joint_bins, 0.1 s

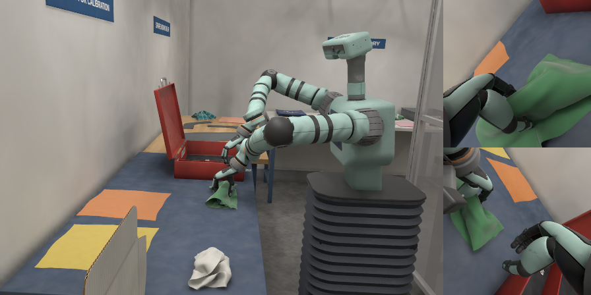R joints 111 48 -107 113 -134 60 -109, 486 -56 99, -8 -2 -100, 96 27 -8, 24, tips 13 21 104, 18 58 105, 3 58 105. L joints 88 47 -95 107 65 -80 122, 519 98 19, 1 0 -100, -100 -6 -1, 24, tips 11 -13 105, 19 -48 106, 7 -50 107. Torso joints 251. Base. Camera 457 1514 528, 5 -97 -23, -100 -6 4

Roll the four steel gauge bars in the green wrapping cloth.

128 128 128 128 128 128 128 77 128 128 128 128 128 128 128 128 128 128 128 128 128 128 128 128 30 128 127 127 127 129 127 128 128 128 128 128 128 128
